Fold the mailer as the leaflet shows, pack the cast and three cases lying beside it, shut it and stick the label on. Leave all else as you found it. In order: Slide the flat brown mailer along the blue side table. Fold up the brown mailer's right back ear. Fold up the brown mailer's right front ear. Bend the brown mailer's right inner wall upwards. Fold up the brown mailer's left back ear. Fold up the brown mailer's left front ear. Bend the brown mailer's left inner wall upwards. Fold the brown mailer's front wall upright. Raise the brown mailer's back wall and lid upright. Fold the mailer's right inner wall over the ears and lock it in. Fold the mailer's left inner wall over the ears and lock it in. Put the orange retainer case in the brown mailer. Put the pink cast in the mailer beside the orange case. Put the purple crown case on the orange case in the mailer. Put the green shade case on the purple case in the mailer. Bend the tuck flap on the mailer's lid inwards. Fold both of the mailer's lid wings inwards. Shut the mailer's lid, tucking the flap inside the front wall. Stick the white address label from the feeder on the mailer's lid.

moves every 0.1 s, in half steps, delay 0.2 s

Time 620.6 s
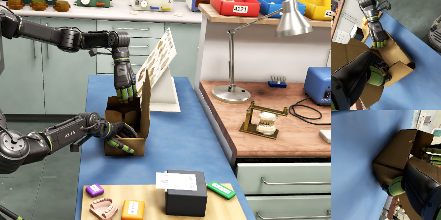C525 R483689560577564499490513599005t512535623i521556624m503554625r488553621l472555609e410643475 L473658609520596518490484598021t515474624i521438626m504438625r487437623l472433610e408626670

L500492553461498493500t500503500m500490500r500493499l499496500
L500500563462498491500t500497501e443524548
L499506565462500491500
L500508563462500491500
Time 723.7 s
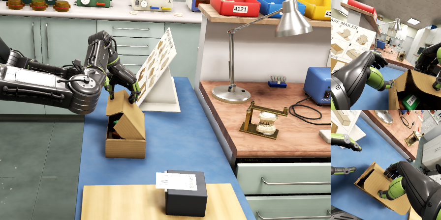C525 R472653592487599498598513518052t515514625i521580626m504580625r487580622l472583610e450617513 L473657624564539434424546454052t515487624i521420625m504420625r488419622l473417609e351646661

Rt500501499 L520490502529524496500
L520492502529524496500
Rt501501499i500499499 L522494500531524494500
L523494499531524494500e544482499
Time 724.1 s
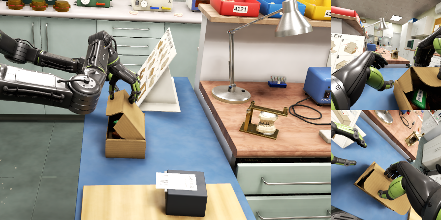C525 R472653592487599498598513518052t515514625i520580626m504580625r487580622l472583610e450617513 L477656625554552434420557480052t515487624i521420625m504420625r488419622l473417609e360638665

L522494496529524496500
Ri501500500 L522496493529524496500
L523496491531524494500
L522500489531524494500
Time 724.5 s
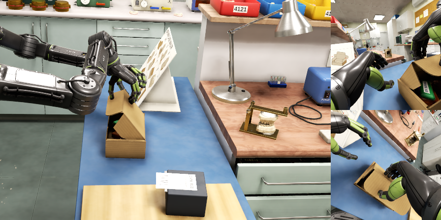C525 R472653592487599498598513518052t515513624i521580625m504580625r487580622l472583610e450617513 L483656625543566439422561511052t515487624i521420625m504420625r488419622l473417609e369634665

L522500489529524496500
L522502489529524496500
Ri500499501 L523502487529524493500
Rt500501501 L523502484529524493500
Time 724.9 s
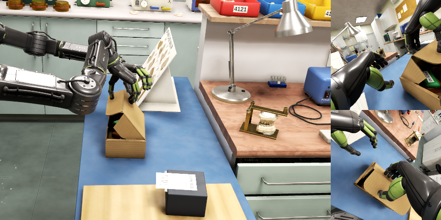C525 R472653592487599498598513518052t515513624i521580625m504580625r487580622l472583610e450617513 L488657624535578448428558538052t515487624i521420625m504420625r488419622l473417609e380630662

L523504484531524494500
L523504484531524494500
Rt500502500 L523504484531524494500
L522502486531524494500
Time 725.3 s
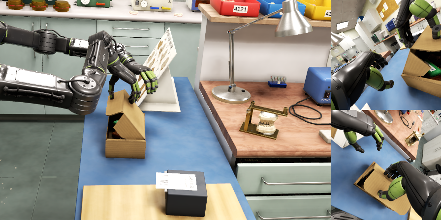C525 R472653592487599498598513518052t515513625i521580626m504580625r487580622l472583610e450617513 L492659622531585458438551559052t515487624i521420625m504420625r488419622l473417609e391626657

L522502486529524496500
L521504483529524496500
Ri500499499 L521506480531524494500
L517508475531524494500
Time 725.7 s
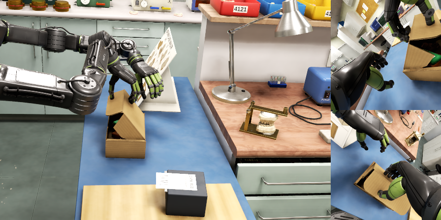C525 R472653592487599498598513518052t515514625i521580626m504580625r487580622l472583610e450617513 L498661619527593474454536581052t515487624i521420625m504420625r488419622l473417609e402620649

L514510469531524494500
Rt500501499i499499500 L509514458531524494500
L506518446531524494500
L499526431531524494500
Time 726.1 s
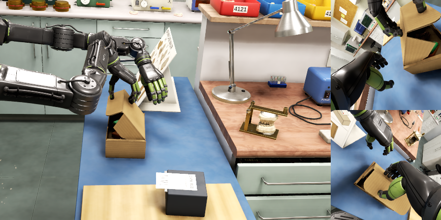C525 R472653592487599498598513518052t515514625i521580625m504580625r487580622l472583610e450617513 L501663615528595489469520593052t515487624i521420625m504420625r488419622l473417609e410616640

L495528426528522495500
Ri500499500 L493516449517514497500
L496502481
hold
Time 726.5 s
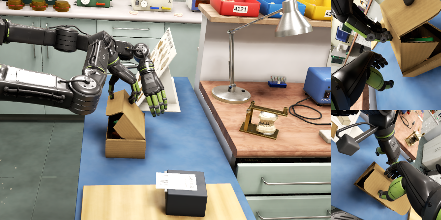C525 R472653592487599498598513518052t515513624i520580625m504580625r487580622l472583610e450617513 L502669602530595504486501599052t515487624i521420625m504420625r488419622l473417609e414615635

hold
hold
Rt500502501i501499501
L497498498
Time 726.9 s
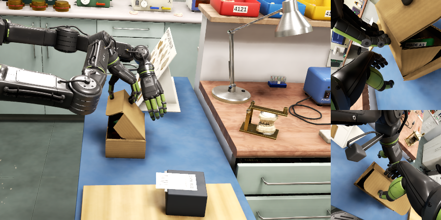C525 R472653592487599498598513518052t515513624i521580626m504580625r487580622l472583610e450617513 L502669601531595504486500599052t515487624i521420625m504420625r488419622l473417609e414615635

hold
Ri500498500
L496498499
hold
L497502498
R495502497501502498500i500499499 L491518492
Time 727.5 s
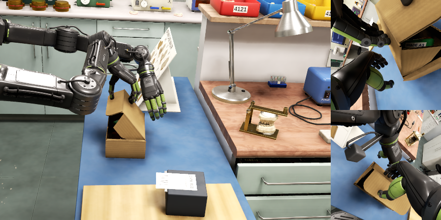C525 R472653592487599498598513518052t515513625i521580626m504580625r487580622l472583610e450617513 L502669601531595504486500599052t515487624i521420625m504420625r488419622l473417609e413616635

R493506495501502496500t499501499 L483534486
R491510496501502491500 L477536487
R489512498503502485500 L478526490
R486520495503502478500 L485510494
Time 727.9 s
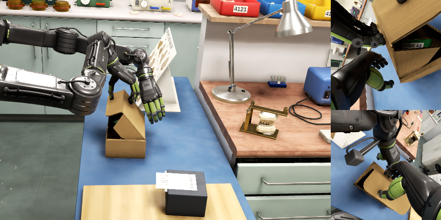C525 R472654591489599498598511517052t515514624i521580625m504580625r487580622l472583610e450618512 L500674600530595504486500599052t515487624i521420625m504420625r488419622l473417609e412619637

R486526495503502471500 L491502496
R488528497504500466500 L495498497
R491526496505500467500
R493518495505500479500i500500501 Li501500500
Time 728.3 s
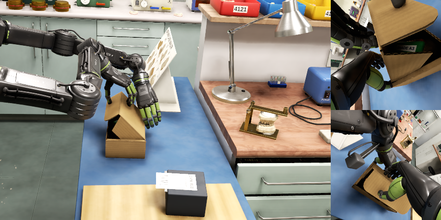C525 R470658591507600501599493516052t515513624i521580625m504580625r487580622l472583610e450622511 L497677599531595504486500599052t515487624i520420625m504420625r488419622l473417609e410620638

Rt500502501 L497498498
hold
R501500498501500498500
Lt500500501i501500500
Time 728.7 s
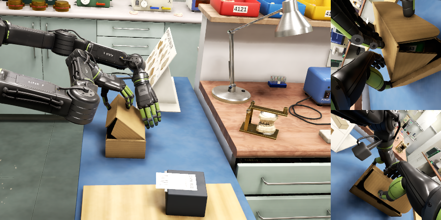C525 R469661591519598503597481516052t515514624i521580626m504580625r487580622l472583610e449623510 L497677599531595504486500599052t515487624i520420625m504420625r488419622l473417609e410620638

R499500497
hold
R502506497499500497500i500501500 Lt500499500
R507516497499500494500
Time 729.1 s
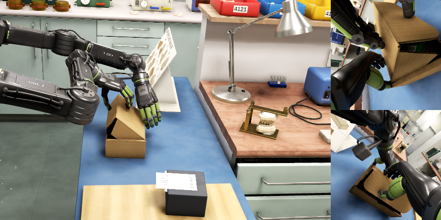C525 R469661591519598504597480516051t515514625i521580626m504580625r487580622l472583610e449624510 L497677599531595504486500599052t515487625i521420625m504420625r488419622l473417609e410620638

R511524498501500491500e498506496
R511526498502500489500e498506496 Li502499500
R507526497503500485500t500502499
R498526496505500479500
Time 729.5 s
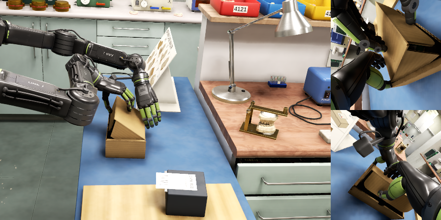C525 R471665591524597504596476516053t515512625i521580626m504580625r487580622l472583610e449624510 L497677599531595504486500599051t515486625i521420625m504420625r488419622l473417609e410620638

R491520496504500481500
R492514497500500493500 Li501500500
R494510498499500504500t500504500i500498499
R497508498499500512500t500504500i500499499m500500501r500497500l500497500
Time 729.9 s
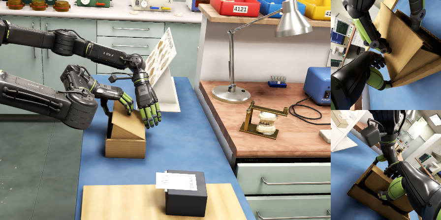C525 R470669591534594506592465516055t515512624i521582626m504581625r487580622l472583610e448628510 L497677599531595504486500599051t515486625i521420625m504420625r488419622l473417609e410620638

R498510499499500516500t500509500i500496500m500498501r500496500l500495500
R498510499498500518500m500497500
R498508499497500515500
hold
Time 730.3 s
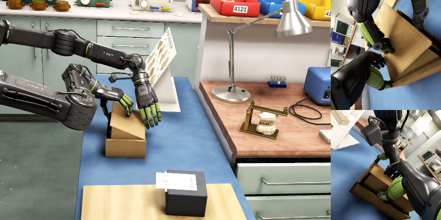C525 R469670591526596505595474516056t515512624i521581625m504583625r487577622l472578610e448628509 L497677599531595504486500599051t515486625i521420625m504420625r488419622l473417609e410620638

R498506499
hold
hold
R497506498499500509500t500507500i500498500m501498501r500501500l500502500 Li500500499
R494508498497500515500t500499500i500504500m500503500r500507500l500507500
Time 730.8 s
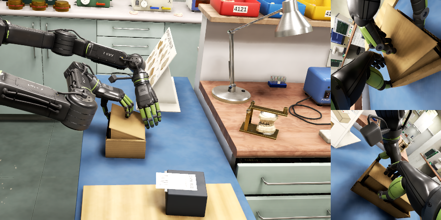C525 R469670591523597504596477516055t515512625i521581626m504583625r487577622l472578610e448628509 L497677599531595504486500599051t515486625i521420625m504420625r488419622l473417609e410620638

R492508497496500519500t500491500i500509500m500508500r500514500l500514498
R492508497496500519500t500490500i500511500m500509500r500515500l500514497 Li501499500
R492508497498500518500t500490500i500510500m501509501 Li501499501
R492506497499500516500i500507500m501506501l500504499
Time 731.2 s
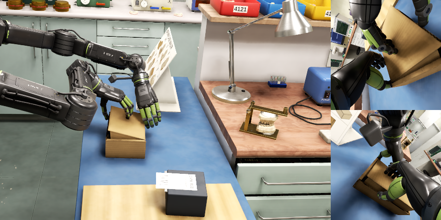C525 R468671591513599502598487516070t515505625i521589626m504589625r487589622l472591608e448628510 L497677599531595504486500599051t515486625i521421624m504420625r488419622l473417609e410620638

R492508497498500513500t500498500i500502500m501505501e502496501 Lt500501499i501499501
R492510497498500511500i500499500
R492512497
R494514498500500507500i500498500
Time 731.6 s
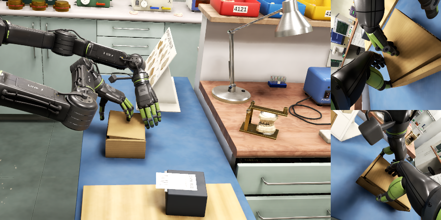C525 R466673591504600501599496516081t515500625i521594626m504596625r487593622l472595607e448628510 L497677599531595504486500599052t515487624i521420626m504420625r488419622l473417609e410620638

R492514497500498507500m500499501
R492512497500498507500m500497501
R494514498m500496501
Rm500494501
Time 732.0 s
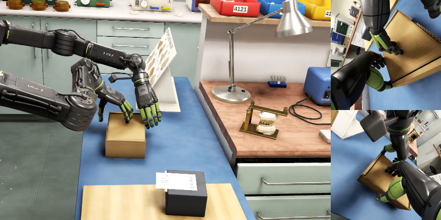C525 R465674590502600501599498516081t515500625i521593626m504599625r487593622l472595607e447628509 L497677599531595504486500599052t515487624i521420626m504420625r488419622l473417609e410620638

Rm500493501 Lt500499501
Rm500492501
R493508495t500504500i500496500m500491501r500494500l500491502 L498494499
R496486492t500510500i500490500m500486501r500488500l500483502 L505472503502500501500
R497462486499498504500t500510500i500489500r500488500l500484501 L509448511501500503500
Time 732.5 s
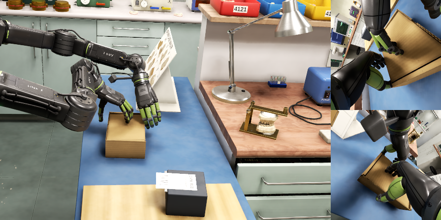C525 R465674591503600501599497517080t515501625i521592626m504597625r487592622l473593608e447629509 L497677599530595504486500599052t515486625i521419626m504420625r488419622l473417609e410620638

R496448471502494497500t500509500i500490500m500488500r500488500l500488500 L494442527501498513500
R488452453501488491500t500509500i500489500m500488500r500488500l500489500 L472450541503496524500i499500500
R483460440502484487500t500509500i500488500m500488500r500488500l500494500 L457460548503496531500
R485466434503484485500t500509500i500488500m500488500r500495500l500495500e510486425 L454466549503498531500
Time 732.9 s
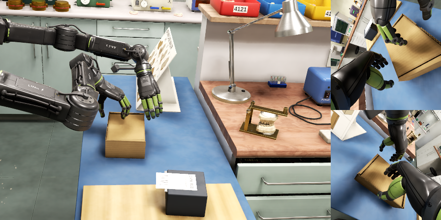C525 R464665583506600501597494523048t515514625i521576626m504577626r487574622l473572609e450626503 L494666606518598506484497599051t515486625i521419626m504420625r488419622l473417609e412613639

R492474424504490483500t500510500i500493500m500494500r500495500e507484415 L462474542504498527500
R500482415504498483500t500506500i500496500m500494500e501488411 L474482528502498518500
R510490405502504482500t500505500 L485492511502498511500
R519494399501510484500t500503499i500498499m500498499
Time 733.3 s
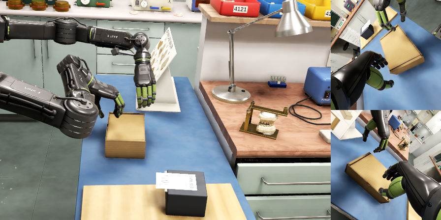C525 R463660569517599505594483528030t515523625i521567626m504569626r487568622l473569609e451623486 L487662614502600507484493598051t515486625i521419626m504420625r488419622l473417609e412609640

R521498395501512484500t500503500i500499500m500499500 L497496498
R519498394502512482500t500502500e470492399
R520498397502512482500e464486400 L497498501
R521498398502512482500e456486405
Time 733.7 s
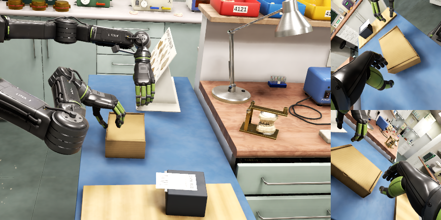C525 R468659547529595505593470521025t515527625i521566626m504566625r487567622l473569609e446622465 L487661614500600508483492598051t515486625i521419626m504420625r488419622l473417609e412608640

R520498397502512482500e448484406
R520498397502512482500e440482410
R520498397502512482500e433478413
R521498398502512482500e431474421
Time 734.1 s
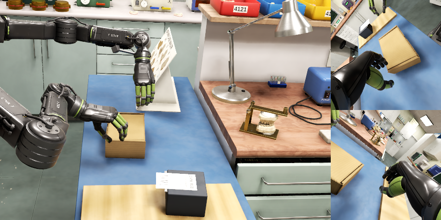C525 R474659522543590504589456511024t515527625i521566626m504566626r487567622l473569609e435619444 L487661614501600508483492598051t515486625i521419626m504420625r488419622l473417609e412608640

R521498398502512482500e429470430
R521498405504512481500
R525504418503512478500
R532510435500508476500
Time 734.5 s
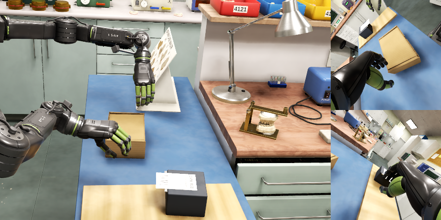C525 R479659503554584502584446503024t515527625i521566626m504566626r487567622l473569609e420613428 L487662614500600508483492598051t515486625i521419626m504420625r488419622l473417609e412608640

R541516458500506471500
R547520477501504467500
R550526491499502466500
R550530498499502466500
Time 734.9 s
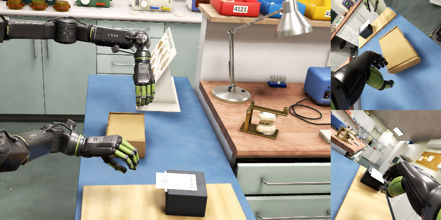C525 R488662493570571499571430499024t515527625i521566626m504566626r487567622l473569609e417614426 L487661614501600508483492598051t515486625i521419626m504420625r488419622l473417609e412608640

R542542502499500466500
R530546502499500470500e531548540
R515530503501500481500
R503508502500500493500
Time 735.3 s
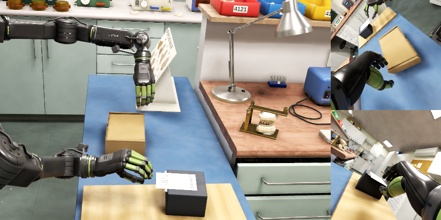C525 R499671492586551499551414499024t515527625i521566626m504566626r487567622l473569609e422624433 L487662614501600508483492598051t515486625i521419626m504420625r488419622l473417609e412608640

hold
hold
hold
hold
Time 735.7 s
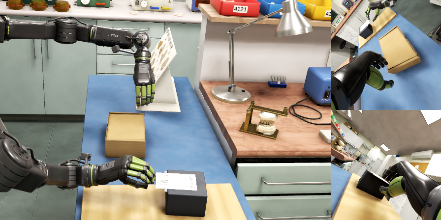C525 R499672492587550499550413499024t515527625i521566626m504566626r487567622l473569609e423625435 L487661614501600508483492598051t515486625i521419626m504420625r488419622l473417609e412608640

R498496503
L498498503
R498496503
hold
hold
